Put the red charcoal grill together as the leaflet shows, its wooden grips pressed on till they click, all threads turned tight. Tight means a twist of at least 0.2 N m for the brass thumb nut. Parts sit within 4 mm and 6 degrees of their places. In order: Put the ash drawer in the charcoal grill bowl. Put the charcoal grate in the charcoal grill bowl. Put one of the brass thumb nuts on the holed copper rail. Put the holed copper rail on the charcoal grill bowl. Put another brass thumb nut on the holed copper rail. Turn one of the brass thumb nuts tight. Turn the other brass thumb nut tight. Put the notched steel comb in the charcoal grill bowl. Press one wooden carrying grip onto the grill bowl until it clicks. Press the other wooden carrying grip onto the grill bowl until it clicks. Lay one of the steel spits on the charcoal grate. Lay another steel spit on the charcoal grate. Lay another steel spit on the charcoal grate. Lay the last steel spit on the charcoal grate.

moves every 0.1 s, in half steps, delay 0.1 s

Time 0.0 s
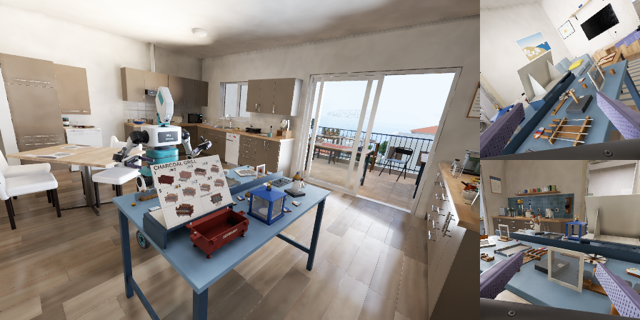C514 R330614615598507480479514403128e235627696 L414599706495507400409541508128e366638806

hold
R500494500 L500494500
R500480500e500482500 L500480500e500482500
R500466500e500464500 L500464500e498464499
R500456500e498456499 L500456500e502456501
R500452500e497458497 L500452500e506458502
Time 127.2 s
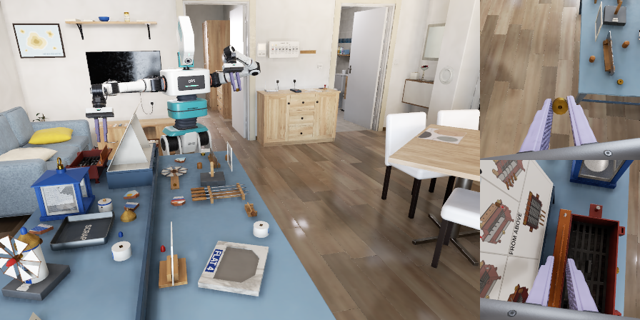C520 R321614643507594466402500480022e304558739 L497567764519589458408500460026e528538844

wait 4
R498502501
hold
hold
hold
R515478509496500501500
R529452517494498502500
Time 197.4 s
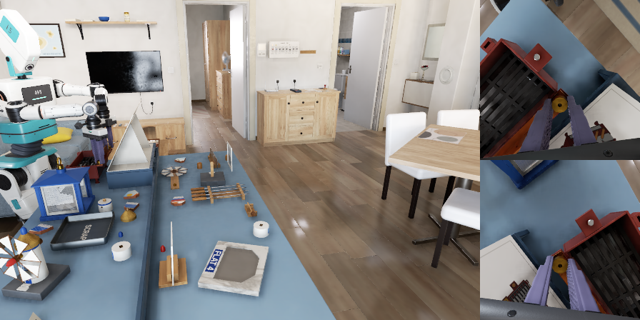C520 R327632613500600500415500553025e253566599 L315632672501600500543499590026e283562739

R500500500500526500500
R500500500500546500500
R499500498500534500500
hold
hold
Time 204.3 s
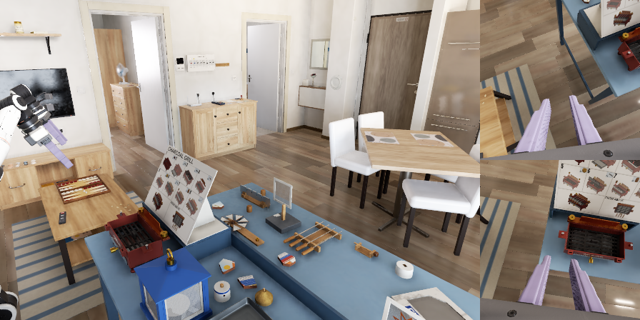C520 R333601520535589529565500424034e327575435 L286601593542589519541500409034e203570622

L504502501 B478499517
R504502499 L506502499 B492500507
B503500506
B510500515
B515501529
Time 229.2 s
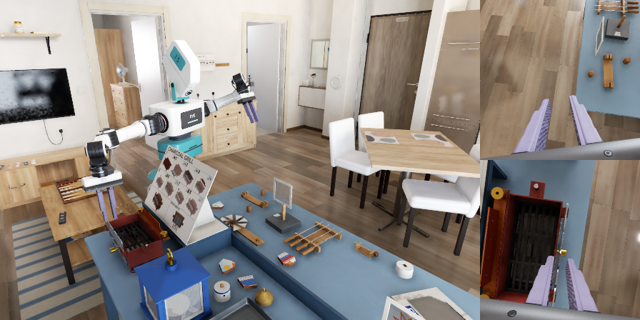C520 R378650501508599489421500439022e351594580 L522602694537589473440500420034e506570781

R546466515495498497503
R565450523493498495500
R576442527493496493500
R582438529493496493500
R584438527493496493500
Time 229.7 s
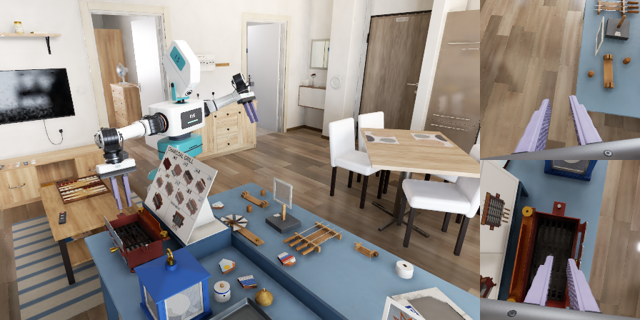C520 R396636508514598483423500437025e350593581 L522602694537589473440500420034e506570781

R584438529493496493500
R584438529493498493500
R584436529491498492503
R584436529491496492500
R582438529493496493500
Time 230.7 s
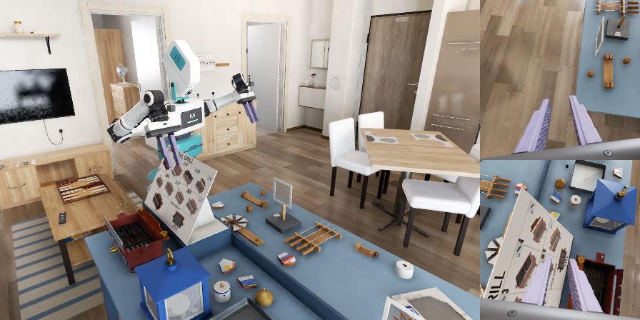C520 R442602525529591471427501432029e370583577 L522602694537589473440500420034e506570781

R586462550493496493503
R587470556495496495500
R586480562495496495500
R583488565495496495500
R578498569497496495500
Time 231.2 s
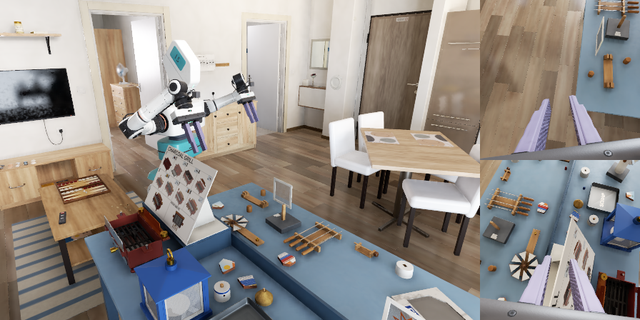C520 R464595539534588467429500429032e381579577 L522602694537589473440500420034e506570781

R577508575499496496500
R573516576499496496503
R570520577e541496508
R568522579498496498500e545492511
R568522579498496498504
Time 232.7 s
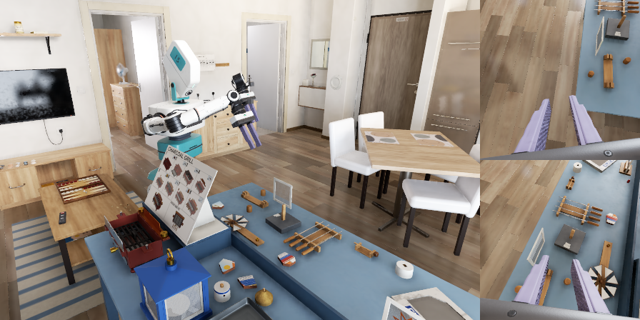C520 R521613605543583466436502423040e426578594 L522602694537589473440500420034e506570781

R539566571497496495500
R529574567497496495503e532528525
R520582561497496495500e526528522
R511588555497496495500e521540516
R502592549495496495500e518548514
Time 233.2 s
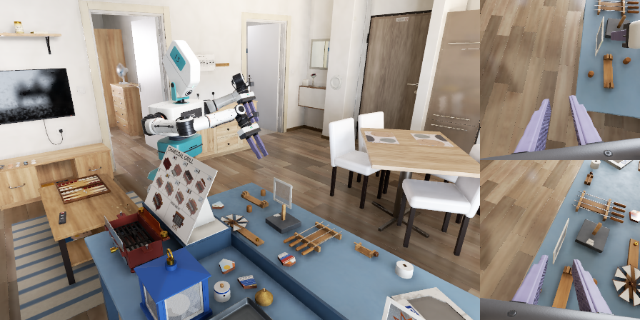C520 R530636625548580465439502421043e438588603 L522602694537589473440500420034e506570781

R497594544495496495500e512544511
R494596542495496495500
R492596541496498497503
R492596539496498497500
R493590537495498495500
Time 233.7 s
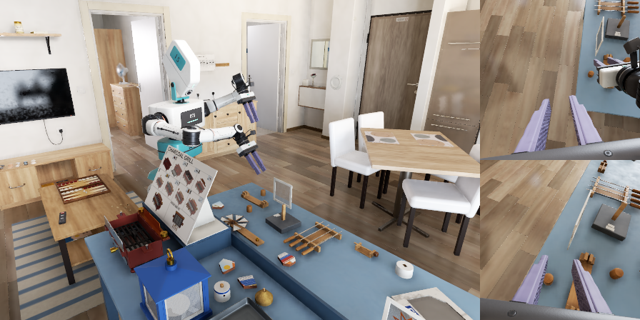C520 R529660635552577463441501419043e441599606 L522602694537589473440500420034e506570781

R494572531497498495500
R496550522498498498500
R498526510498498500500
hold
hold
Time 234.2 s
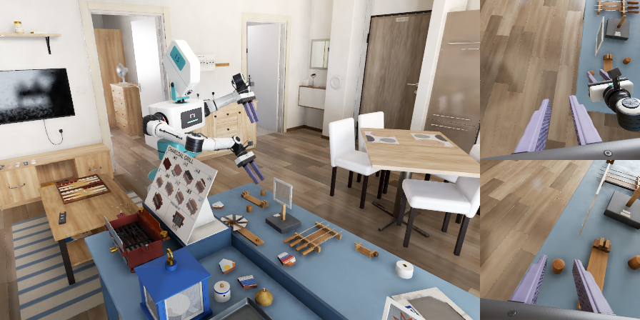C520 R527675641555574461442500418046e443609611 L522602694537589473440500420034e506570781

hold
hold
R498526502
R496552501
R503562495
R513558488
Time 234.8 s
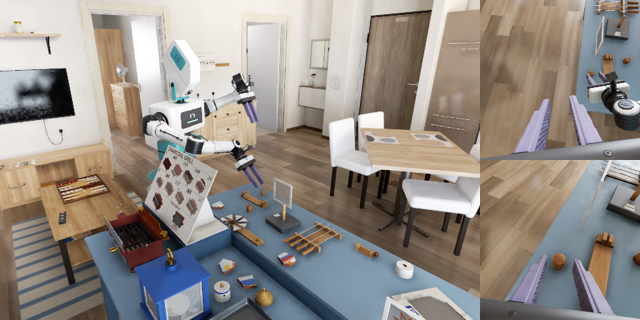C520 R527682641554574461442500418046e443612612 L522602694537589473440500420034e506570781

R519546485
R519532487
R512516492
hold
hold
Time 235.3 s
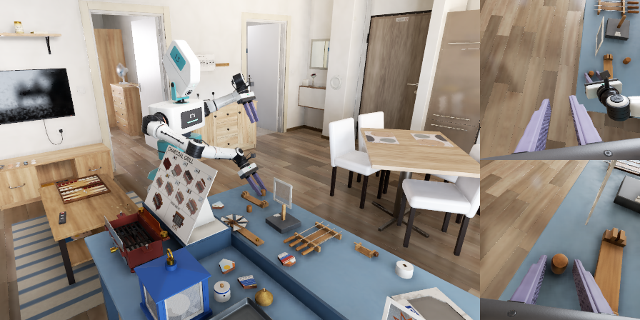C520 R531691638555574461442500418046e443618615 L522602694537589473440500420034e506570781

hold
R500500500500500500460
R500500500500500500460
R500500500500500500460
hold
R500500500500500500469
hold
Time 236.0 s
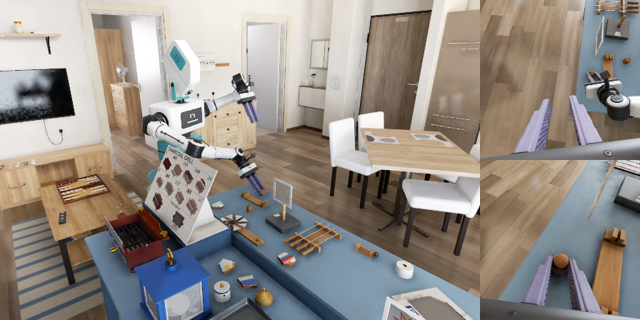C520 R531691638555574461442500418027e443618615 L522602694537589473440500420034e506570781

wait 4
R500472500e504480493
R500442500e501464484
R499418494500502500500e502454482
R498402487e500446480
R497398473502506500500
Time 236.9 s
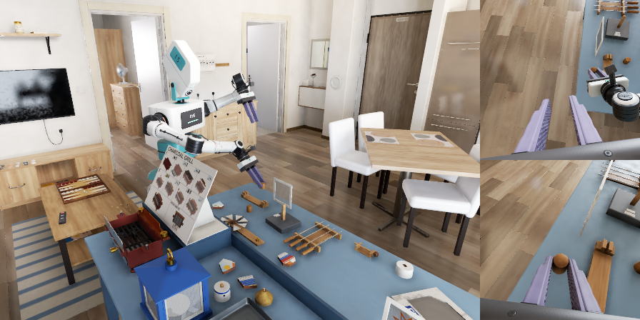C520 R531677638555574461442500419027e443611612 L522602694537589473440500420034e506570781

R496402456502508502500
R494406448500508502500
R494406448500510502500
R492406447500510500500
R491408445500510500500
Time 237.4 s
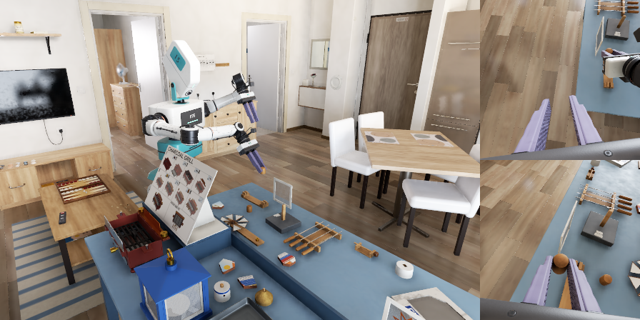C520 R529647624550575457435500424027e438594603 L522602694537589473440500420034e506570781

R485412442502510500500
R480416439502510502500
R471420433500510502500
R463426429500510500500e459458469
R453434427500510500500e454466466
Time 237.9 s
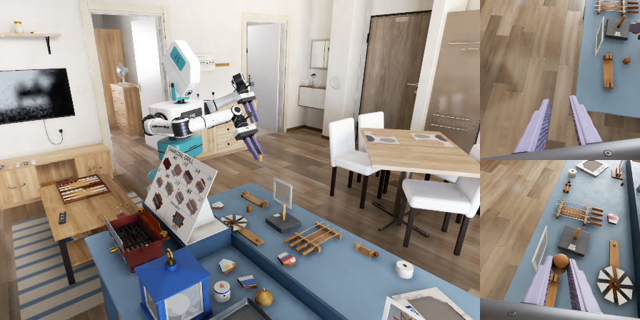C520 R522624606546576454429501430027e429583595 L522602694537589473440500420034e506570781

R447444426500510502500e450478465
R440454425500510502500e444484464
R436458424500510500500e436488463
R432464423500510500500e434494464
R430468423500510500500e433494468
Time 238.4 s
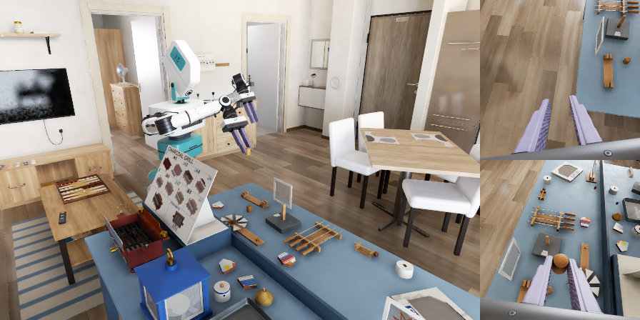C520 R507612587542576450423501436027e416579587 L522602694537589473440500420034e506570781

R428470422500510502500
R427470424500510502500
R427470424500510502500
R427470424500510500500
R429468425500510500500
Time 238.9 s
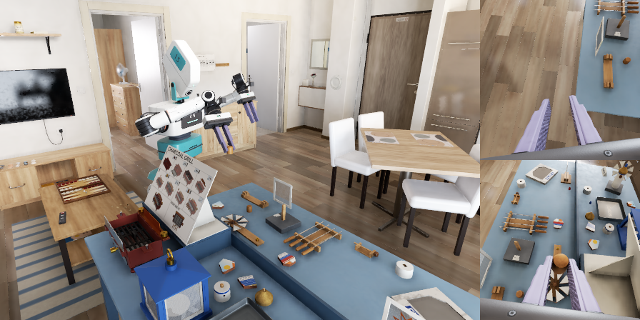C520 R485603564537576447417501444027e394579578 L522602694537589473440500420034e506570781

R430470423500510502500
R428470422500510502500
R427472424498510500500
R426478422498510500500
R426486420500510500500
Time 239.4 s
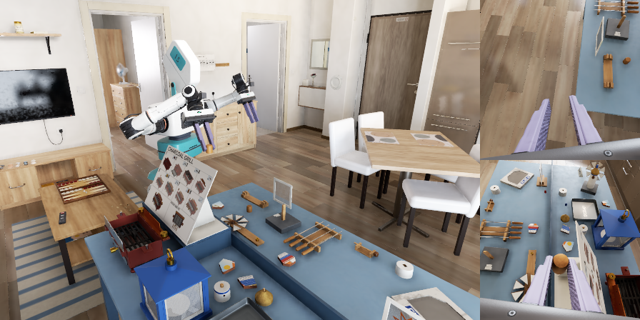C520 R465595542531576444412500452027e378581576 L522602694537589473440500420034e506570781

R428496420500510500500e449506502
R428508420498510500500
R430522423498510500500
R431536425498510502500
R435548428498510502500
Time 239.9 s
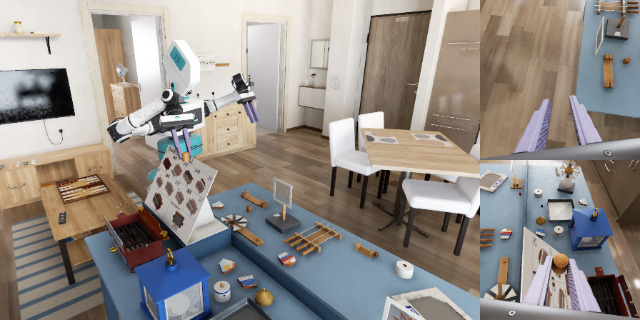C520 R447598522527576441409500459027e367584577 L522602694537589473440500420034e506570781

R440558431498510500500
R445566436500508500500
R449572439500508500500
R449574441498508500500
R450576443498508500500
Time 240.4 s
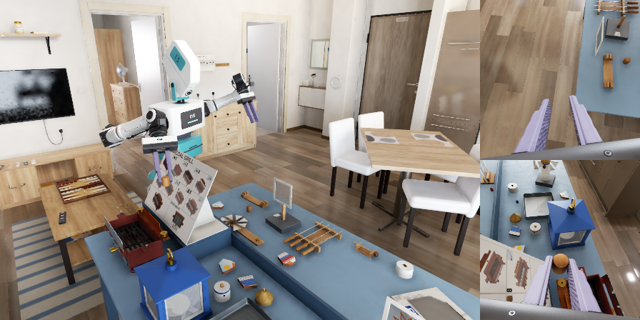C520 R430618502521576438405500468027e354592579 L522602694537589473440500420034e506570781

R450576443498508498500
R453574442498508498500
R451576441498508500500
R452576444498508500500
R452576445498508500500
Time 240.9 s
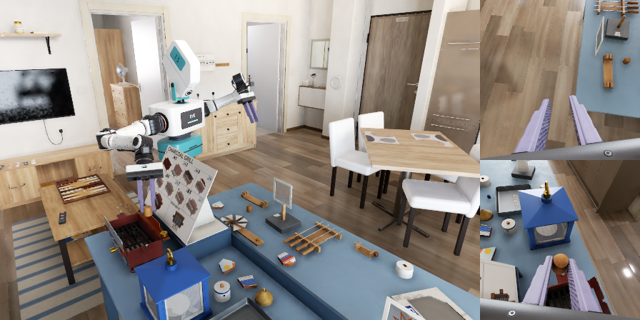C520 R417637487517575436403500475027e351594580 L522602694537589473440500420034e506570781

R457574451498508500500
R474566468
R490552488
R498528500
R500508502
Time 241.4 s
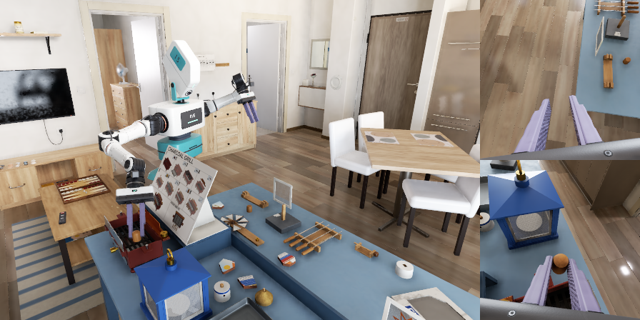C520 R410655478514574435402500479027e352596580 L522602694537589473440500420034e506570781

hold
hold
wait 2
R520512514
R538524526
R531530520
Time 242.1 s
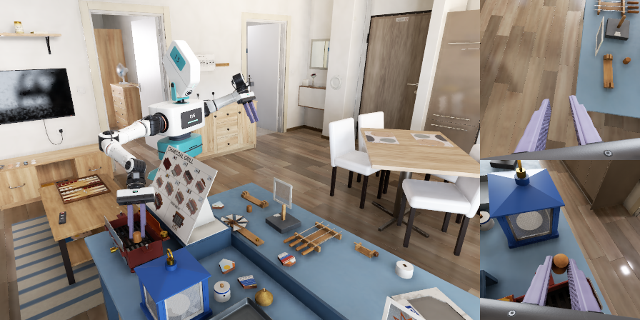C520 R411656479515574435402501479027e352597580 L522602694537589473440500420034e506570781

R516530511
R507520505
hold
hold
hold
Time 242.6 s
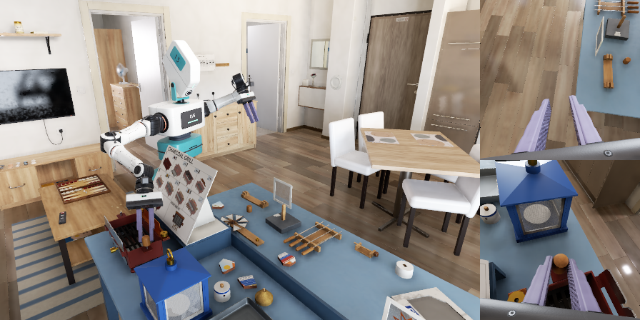C520 R416662483514574435402500479027e354598579 L522602694537589473440500420034e506570781

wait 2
R500502500
R500506500
R500508500
R500508500
R500508500
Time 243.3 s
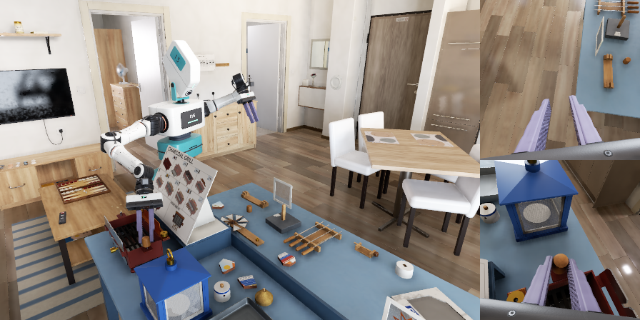C520 R416663483514574435402500479027e354598579 L522602694537589473440500420034e506570781

R500510500
R500510500
R500510500
R500508500
R500508500
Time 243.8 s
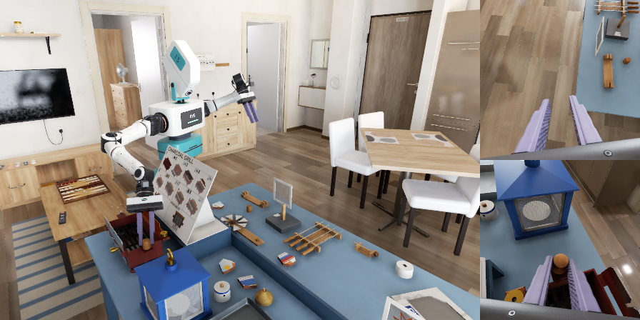C520 R416666483514574435402500479027e355598579 L522602694537589473440500420034e506570781

R500506500
hold
hold
R500512500
R500520500
R500528500
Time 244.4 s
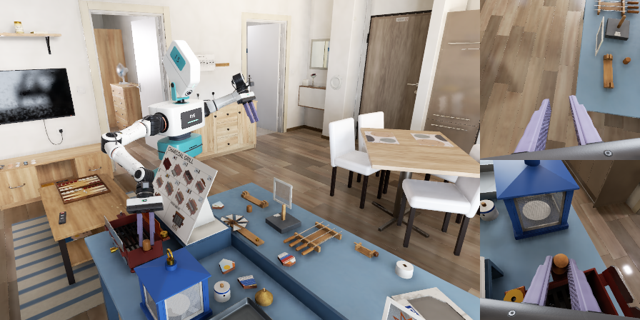C520 R416666483515574434402501479027e355598579 L522602694537589472440500420034e506570781

R500534500504500503500
R498536500
hold
hold
R500524500
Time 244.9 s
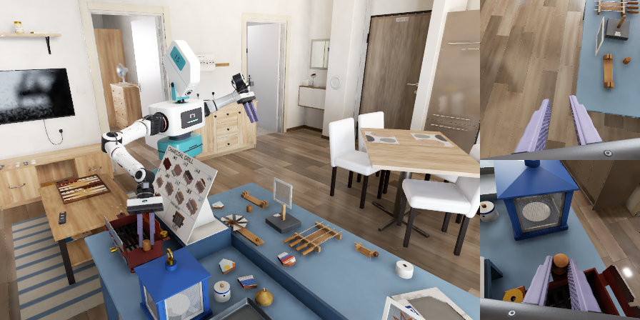C520 R416667483515572432402500479027e355599579 L521602695537589472440500420034e506570781

R500514500
R500506500
R500498500
R500496500
hold
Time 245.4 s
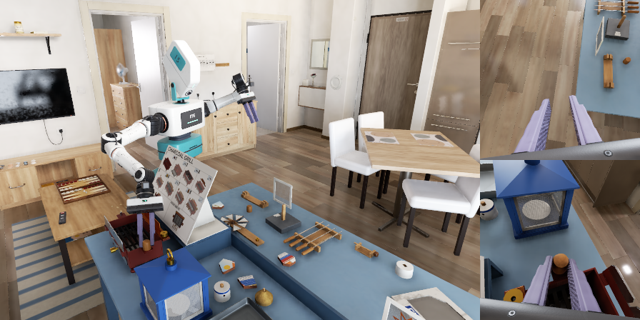C520 R416667483514574435402500479027e355598579 L522602694537589473440500420034e506570781

hold
R500496500500500500517
hold
hold
hold
hold
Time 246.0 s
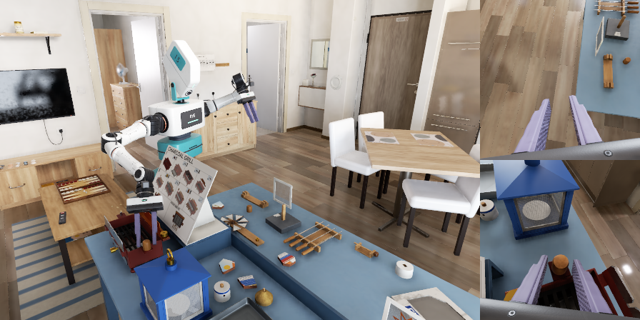C520 R416666483514574435402500479044e355598579 L522602694537589473440500420034e506570781

hold
R500492502
R498476508
R497462514
R495450517
R496452518
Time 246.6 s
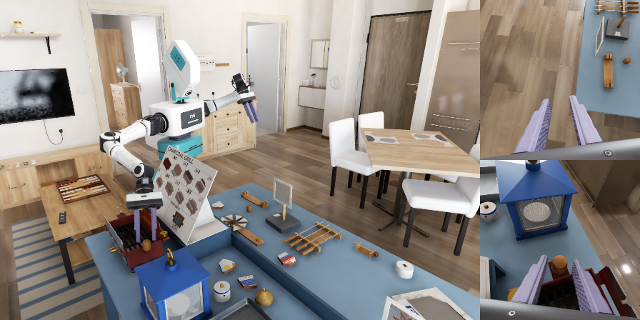C520 R415660485514574435402500479044e351597580 L522602694537589473440500420034e506570781

R497462514
R498478508
R499492504
hold
hold
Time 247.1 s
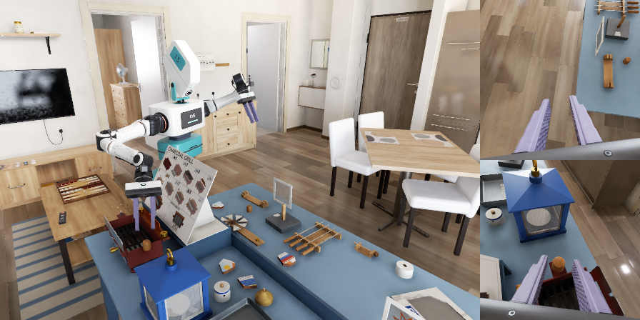C520 R415652487514574435402500479044e349596581 L522602694537589473440500420034e506570781

hold
R514482513500496502500
R529460530500490502500
R540440545500484502500
R545430552501482504500
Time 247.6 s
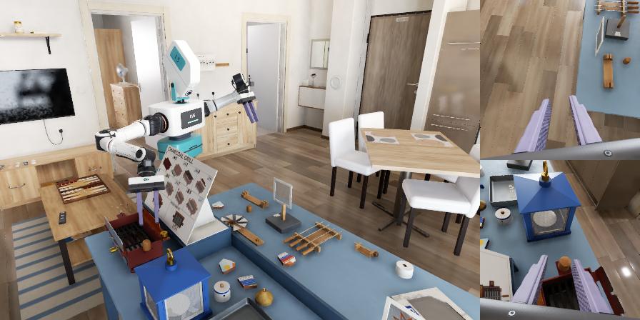C520 R420645493518574436404499472044e347595582 L522602694537589473440500420034e506570781

R548426555501482504500
R552426557501480504500
R550426557501480504500
R550426557502482502500
R552426557502482502500
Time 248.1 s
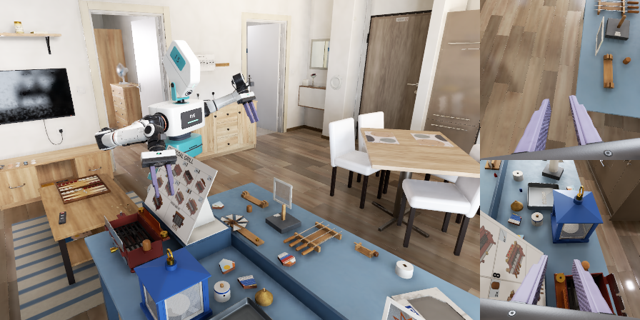C520 R432626508525576440410495456044e349594581 L522602694537589473440500420034e506570781

R550426555501480504500
R550426555501480504500
R550426557501480504500e538476491
R549428561501480504500e543474490
R549432563501480504500e549474491
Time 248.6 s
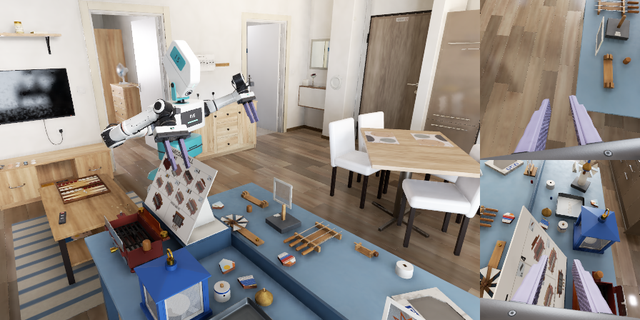C520 R447603526534577447422492439044e361589577 L522602694537589473440500420034e506570781

R550440567503480505500
R549442573504480503500
R547450581504480503500
R546456587503480505500
R545464591503480505500
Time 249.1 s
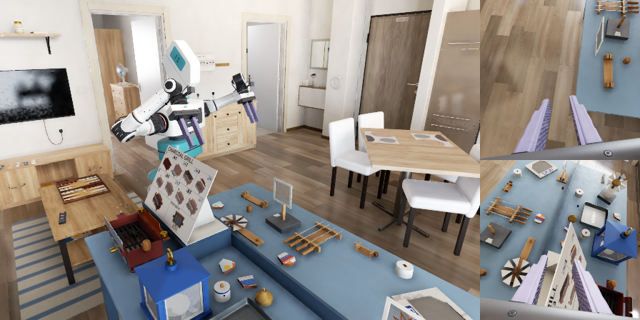C520 R461587547541580456435491424044e375581577 L522602694537589473440500420034e506570781

R542472594504480503500
R540482598505480503500
R537488599505480503500e539474508
R537494601505482505500e531468510
R535498603507482505500e530466512
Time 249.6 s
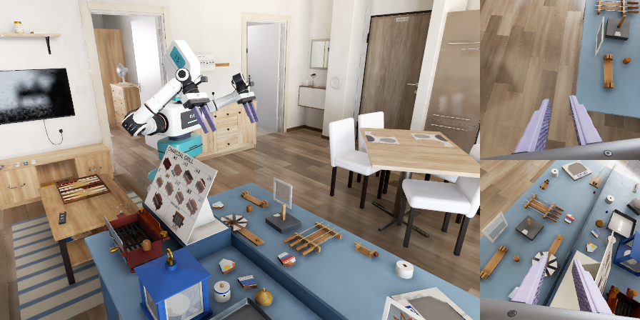C520 R470583572545583466449492414044e384576578 L522602694537589473440500420034e506570781

R533498602507480504500e530466514
R533498602505480503500e529466516
R533500602505482503500e539468520
R534500605507482504500
R532498604507482504500
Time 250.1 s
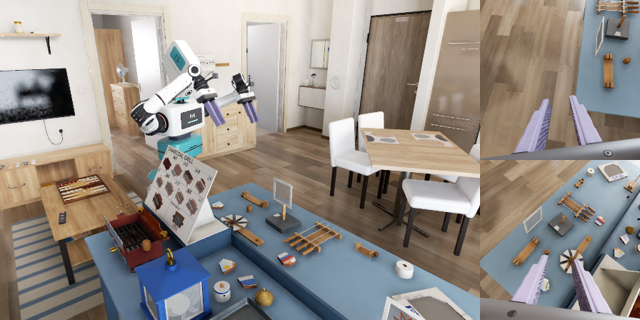C520 R479582601546586478465495406044e394567582 L522602694537589473440500420034e506570781

R533498602507482504500
R533500602505482503500
R529498598505482503500
R523498578505484503500
R518500555504490503500
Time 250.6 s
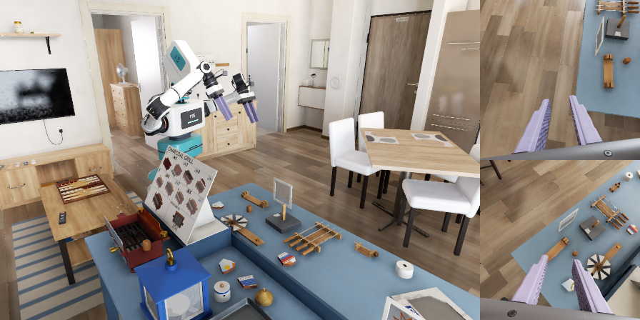C520 R488582629545589490482499402044e409561590 L522602694537589473440500420034e506570781

R509500526
R503500507
hold
hold
hold
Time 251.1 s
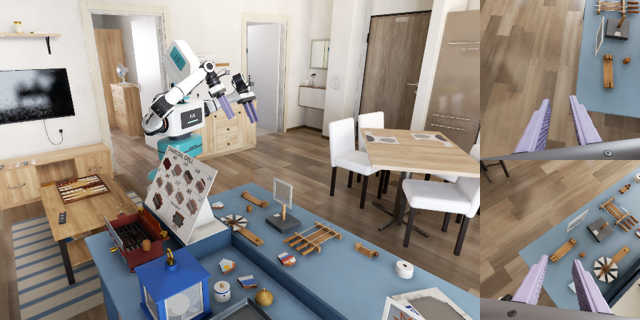C520 R490582634545589493485500401044e413560593 L522602694537589473440500420034e506570781

B500500499
B498500491
B494500477
B490500462
R494498499 L496498497 B487501448
B485501439
